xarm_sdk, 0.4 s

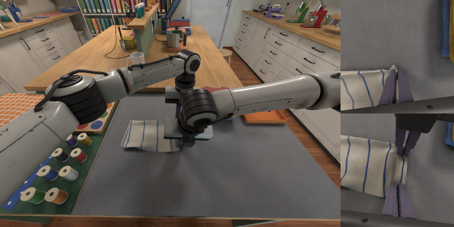R 403 -38 836, 27 7 -96, 0 -100 -8, 5. L 502 -39 835, -12 6 -99, 0 -100 -6, 6. Base. Head 0 46. Camera 150 0 1258, 70 0 -72, 0 -100 0
right.set_servo_cartesian([403.1, -37.7, 836.1, -175.4, -15.3, -1.3])
right.set_gripper_position(31)
left.set_servo_cartesian([501.7, -39.4, 834.6, -176.7, 7.0, 0.2])
left.set_gripper_position(42)
base.move(0.0, 0.0, 0.0)
head.move(-0.1, 45.7)

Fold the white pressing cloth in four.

right.set_servo_cartesian([400.9, -30.7, 842.1, -175.2, -14.5, -1.4])
right.set_gripper_position(0)
left.set_servo_cartesian([505.4, -28.8, 841.2, -174.8, 7.1, 0.8])
left.set_gripper_position(45)
base.move(0.0, 0.1, 0.0)
head.move(-0.1, 45.8)
